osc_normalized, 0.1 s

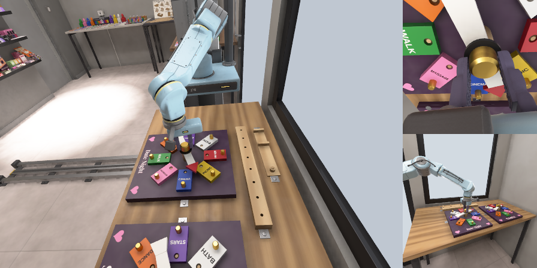R 711 -71 63, 1 0 -100, -16 99 0, 29. Base. Camera 1169 35 471, -78 -6 -62, 1 99 -10

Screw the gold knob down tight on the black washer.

[0.001, -0.002, 0.000, -0.003, 0.003, -0.015, -0.09, 0.000, 0.000, 0.000]
